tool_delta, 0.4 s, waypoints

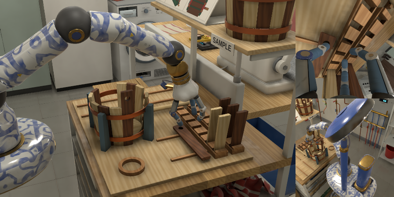R 144 604 1082, 30 95 10, 90 -31 30, 49, tips 0 -51 147, 20 11 147, -20 11 147. Base. Camera 1565, -1 44 90, 100 2 0

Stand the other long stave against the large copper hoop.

R498494513501499501501t500500500m500500500 B500500500
